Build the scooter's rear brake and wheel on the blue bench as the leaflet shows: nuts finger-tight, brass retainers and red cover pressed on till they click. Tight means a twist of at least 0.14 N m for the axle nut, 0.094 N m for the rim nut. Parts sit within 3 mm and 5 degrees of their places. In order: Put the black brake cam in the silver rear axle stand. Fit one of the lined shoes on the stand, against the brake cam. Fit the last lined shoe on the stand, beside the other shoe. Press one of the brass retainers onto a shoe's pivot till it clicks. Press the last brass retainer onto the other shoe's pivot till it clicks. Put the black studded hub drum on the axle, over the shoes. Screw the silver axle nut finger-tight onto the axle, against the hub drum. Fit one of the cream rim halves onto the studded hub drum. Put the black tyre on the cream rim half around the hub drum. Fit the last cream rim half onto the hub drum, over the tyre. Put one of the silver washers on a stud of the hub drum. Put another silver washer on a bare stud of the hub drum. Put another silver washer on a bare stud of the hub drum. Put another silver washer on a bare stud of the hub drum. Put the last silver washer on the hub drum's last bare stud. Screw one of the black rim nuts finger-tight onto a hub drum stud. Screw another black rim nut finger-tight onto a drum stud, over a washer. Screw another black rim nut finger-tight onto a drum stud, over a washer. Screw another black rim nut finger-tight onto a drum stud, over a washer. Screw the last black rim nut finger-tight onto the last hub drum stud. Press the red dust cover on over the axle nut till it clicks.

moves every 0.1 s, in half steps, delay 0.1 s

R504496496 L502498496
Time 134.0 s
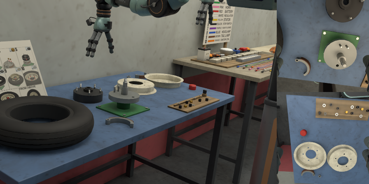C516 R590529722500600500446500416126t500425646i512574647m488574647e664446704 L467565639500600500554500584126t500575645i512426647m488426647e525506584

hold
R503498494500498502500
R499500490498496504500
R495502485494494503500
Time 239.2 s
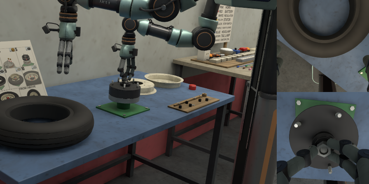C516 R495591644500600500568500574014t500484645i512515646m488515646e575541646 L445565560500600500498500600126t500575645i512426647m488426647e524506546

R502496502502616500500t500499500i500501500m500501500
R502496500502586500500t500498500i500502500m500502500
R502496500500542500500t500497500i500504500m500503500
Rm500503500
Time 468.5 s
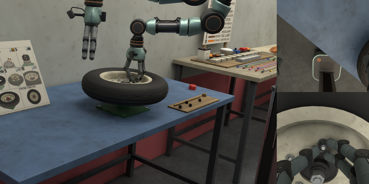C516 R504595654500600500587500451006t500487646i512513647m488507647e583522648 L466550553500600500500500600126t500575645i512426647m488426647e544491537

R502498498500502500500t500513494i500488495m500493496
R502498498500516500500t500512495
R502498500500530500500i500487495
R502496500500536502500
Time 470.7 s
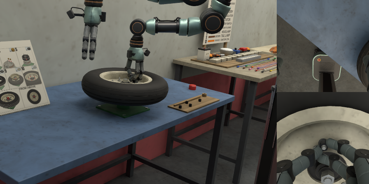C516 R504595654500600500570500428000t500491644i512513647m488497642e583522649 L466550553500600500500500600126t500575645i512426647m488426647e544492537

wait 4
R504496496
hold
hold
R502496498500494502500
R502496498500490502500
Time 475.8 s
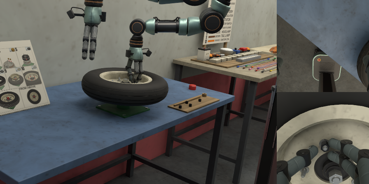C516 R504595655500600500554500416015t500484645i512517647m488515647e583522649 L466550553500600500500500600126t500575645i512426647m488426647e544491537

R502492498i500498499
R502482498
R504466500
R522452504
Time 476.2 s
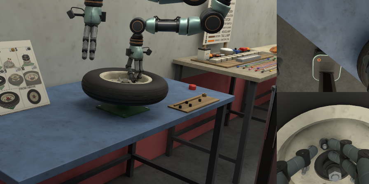C516 R504592655499600500554500416016t500483645i512515646m488516647e583522650 L466550553500600500500500600126t500575645i512426647m488426647e544491537

R553440509i500501500
R585448514500502500500i500501500
R605470518
R615490521
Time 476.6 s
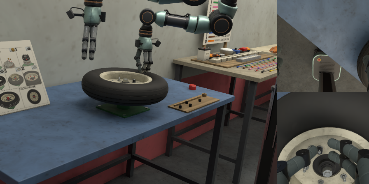C516 R518582658499600501554501416016t500483645i512516646m488516647e599524657 L466550553500600500500500600126t500575645i512426647m488426647e544491537

R617498521498502498500
R613506521
R607518520
R597538517500502500500
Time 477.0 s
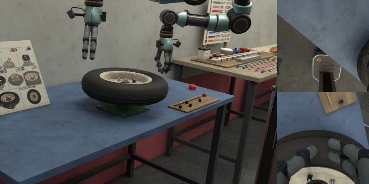C516 R541584663500600500553500415016t500483645i512516646m488516647e621518670 L466550553500600500500500600126t500575645i512426647m488426647e544491537

R591562515500504500500
R583576514
R579578514
R579580514500502500500
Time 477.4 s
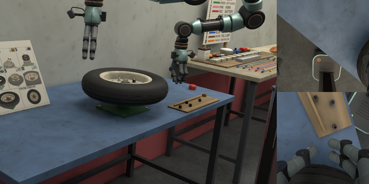C516 R559598666500600500551500414016t500483645i512516646m488516647e634513672 L466550553500600500500500600126t500575645i512426647m488426647e544491537

R581580514
R573572513
R557556509
R536534505
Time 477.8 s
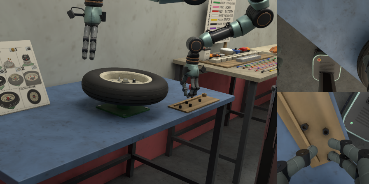C516 R573613669500600500551500414016t500483645i512516646m488516647e640512669 L466550553500600500500500600126t500575645i512426647m488426647e544491537

R518514502
hold
hold
hold
hold
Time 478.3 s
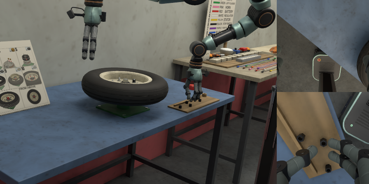C516 R575615669500600500551500414016t500483645i512516646m488516647e641512668 L466550553500600500500500600126t500575645i512426647m488426647e544491537

R500498498
R498498498500502500500
hold
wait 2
R504510500500498500500
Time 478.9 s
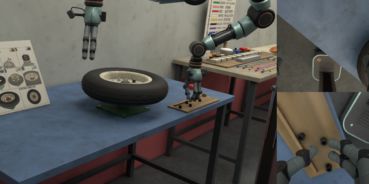C516 R574615669500600500550500413016t500483645i512516646m488516647e641512668 L466550553500600500500500600126t500575645i512426647m488426647e544491537

R504524500
R504530500502498500500
R502528498
R502516498
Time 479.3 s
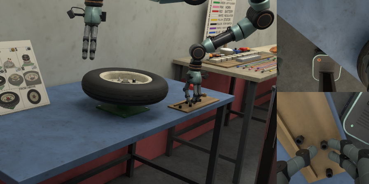C516 R575620670500600500551500414016t500483645i512516646m488516647e639514665 L466550553500600500500500600126t500575645i512426647m488426647e544491537

R502508498
hold
Rt500504500i500496500m500496500
Rt500505500m500495500
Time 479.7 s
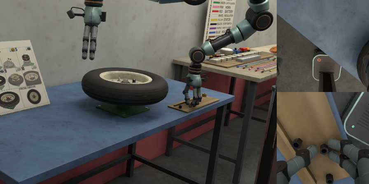C516 R575622670500600500551500414016t500483645i512516646m488516647e638515665 L466550553500600500500500600126t500575645i512426647m488426647e544491537

R500498498500502500500i500496500m500495500
Rt500505500i500496500m500495500
Rt500505500i500496500m500495500
Rt500505500i500496500m500495500
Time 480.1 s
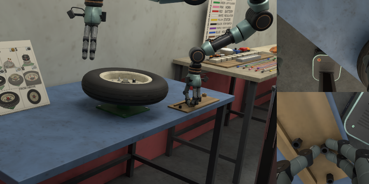C516 R575622669500600500550500414006t500488646i512512646m488511647e638515665 L466550553500600500500500600126t500575645i512426647m488426647e544491537

Rt500501499i500499499m500498499
Rt500505497i500496498m500496498
Rt500509495i500494497m500493496
Rt500510495i500493497
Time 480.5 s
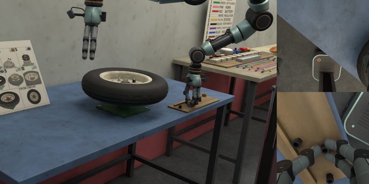C516 R575622669500600500550500414003t500490645i512510646m488509647e638515665 L466550553500600500500500600126t500575645i512426647m488426647e544491537

Rt500509496m500493497
R502496498
R502490498
R500482500
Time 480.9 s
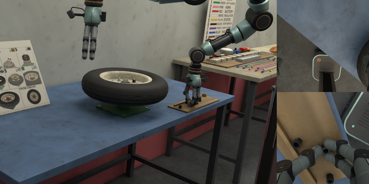C516 R575622669500600500550500414001t500491644i512510646m488508646e638515665 L466550553500600500500500600126t500575645i512426647m488426647e544491537

R490468497500496500500
R476454496500492500500
R455436492500486500500
R435424490500484500500
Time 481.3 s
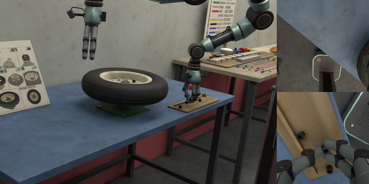C516 R571615669500600500553500415001t500491644i512510646m488508646e638513668 L466550553500600500500500600126t500575645i512426647m488426647e544491537

R425416487500482500500
R425414487500480500500
R425412487500478500500
R425412489500480500500
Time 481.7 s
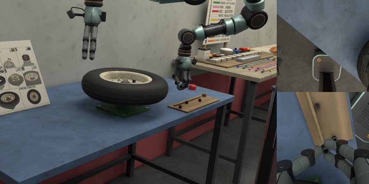C516 R556598667500600500564500423001t500491644i512510646m488508646e631515672 L466550553500600500500500600126t500575645i512426647m488426647e544491537

R421418486500480500500
R417432486500480498500
R403456483500480500500
R393482482500480500500
